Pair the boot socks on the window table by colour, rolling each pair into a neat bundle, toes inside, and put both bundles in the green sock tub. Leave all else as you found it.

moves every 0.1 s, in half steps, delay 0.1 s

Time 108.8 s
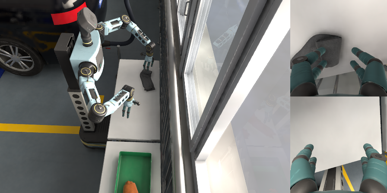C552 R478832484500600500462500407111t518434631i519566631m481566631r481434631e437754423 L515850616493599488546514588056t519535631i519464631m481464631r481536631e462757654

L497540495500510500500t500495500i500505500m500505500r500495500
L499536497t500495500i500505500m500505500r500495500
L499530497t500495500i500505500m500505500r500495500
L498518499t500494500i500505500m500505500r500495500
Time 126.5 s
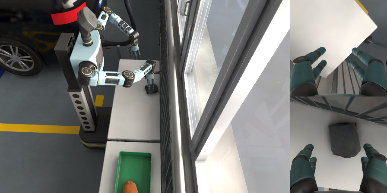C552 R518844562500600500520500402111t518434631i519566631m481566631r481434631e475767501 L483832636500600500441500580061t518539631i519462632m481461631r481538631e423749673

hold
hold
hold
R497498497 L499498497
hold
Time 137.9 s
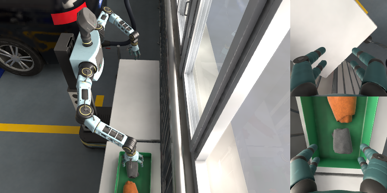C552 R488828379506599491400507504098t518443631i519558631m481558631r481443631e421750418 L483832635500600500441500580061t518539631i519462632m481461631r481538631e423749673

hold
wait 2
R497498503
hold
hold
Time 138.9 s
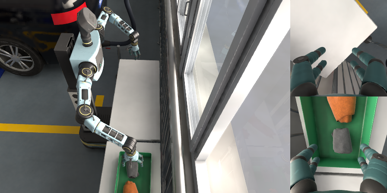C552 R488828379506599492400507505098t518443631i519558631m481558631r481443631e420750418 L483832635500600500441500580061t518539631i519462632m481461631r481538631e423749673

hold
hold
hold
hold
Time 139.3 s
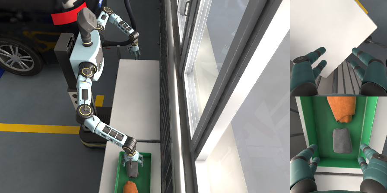C552 R488828379506599492400507504098t518443631i519558631m481558631r481443631e420750418 L483832635500600500441500580061t518539631i519462632m481461631r481538631e423749673

done
